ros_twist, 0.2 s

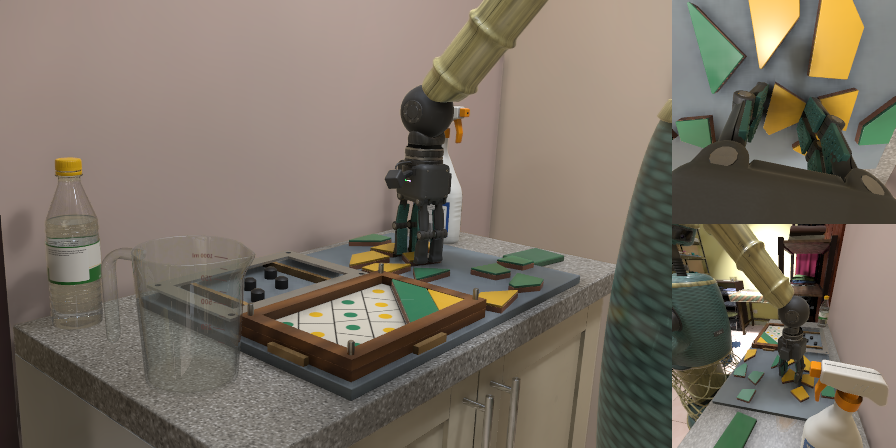R 666 -83 39, 0 1 -100, 99 -10 0, 50. Camera -199 655 339, 81 -54 -23, -54 -84 3

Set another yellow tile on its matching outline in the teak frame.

twist: {linear: {x: -0.001, y: 0.002, z: 0.000}, angular: {x: 0.00, y: 0.00, z: 0.00}}
gripper: {position: 0.035}
